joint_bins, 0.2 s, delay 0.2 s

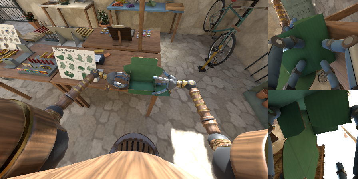R joints 76 36 -85 97 113 -67 -104, 645 -132 910, 18 97 -16, -44 22 87, 195, tips 0 -109 178, 114 0 177, 0 113 177, -113 0 177. L joints 69 48 -90 92 117 -68 -57, 636 141 873, 1 -94 -33, -40 30 -86, 65, tips 0 43 179, 42 -1 179, 0 -42 179, -42 0 179. Torso joints 308. Base. Camera 105 7 1541, 56 6 -83, 10 -99 0

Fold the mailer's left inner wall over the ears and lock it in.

128 128 128 128 128 128 128 255 128 127 128 128 128 128 128 128 128 128 128 128 131 124 126 125 138 127 145 87 128 128 128 128 128 128 128 128 128 128 128 128 128 128 128 128
